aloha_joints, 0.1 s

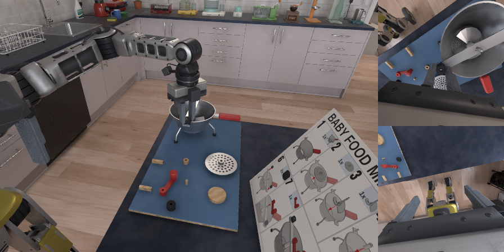R joints 140 28 -99 99 -44 98 -109, 331 -80 1222, 0 0 -100, 0 -100 0, 110. L joints 119 64 -114 87 102 -93 -24, 459 397 1042, 0 0 -100, 70 71 0, 24. Torso joints 414. Base. Camera 574 -219 1438, -14 81 -57, 98 18 2
[2.074, 1.113, -1.990, 1.517, 1.787, -1.620, -0.416, 0.21, 2.451, 0.486, -1.732, 1.731, -0.767, 1.711, -1.903, 1.00, 0.414, 0.000, 0.000, 0.000]

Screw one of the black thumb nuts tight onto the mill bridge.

[2.076, 1.111, -1.990, 1.515, 1.788, -1.624, -0.896, 0.00, 2.452, 0.485, -1.731, 1.728, -0.765, 1.714, -1.903, 1.00, 0.413, 0.000, 0.000, 0.000]
